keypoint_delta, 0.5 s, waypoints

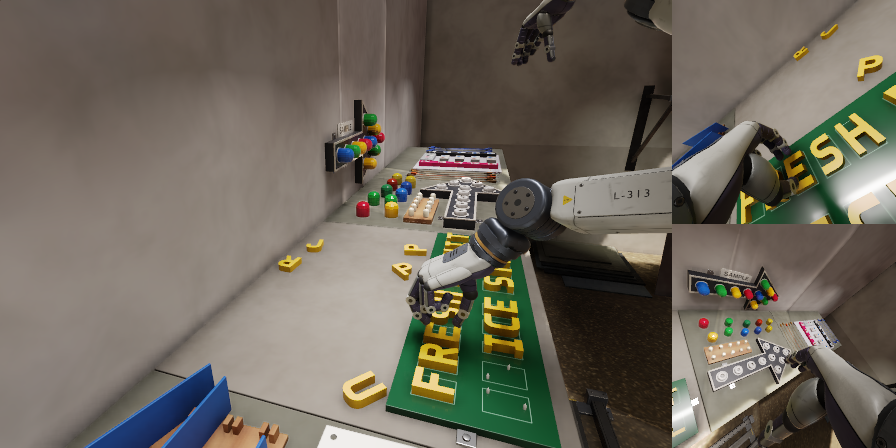R 487 -48 1015, 0 100 0, -25 0 97, 96, tips 15 -12 123, 21 106 124, 4 106 125, -13 107 122, -28 104 102. L 161 357 523, 0 100 0, 94 0 -34, 32, tips 15 -23 124, 23 -71 125, 6 -71 125, -10 -40 66, -21 -39 59. Base. Camera 413, -1 34 94, 100 3 0

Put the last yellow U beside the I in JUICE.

R500500500 L387501414492500460507500537t500509500i500491500m500491500r500500500l501500500 B500500500
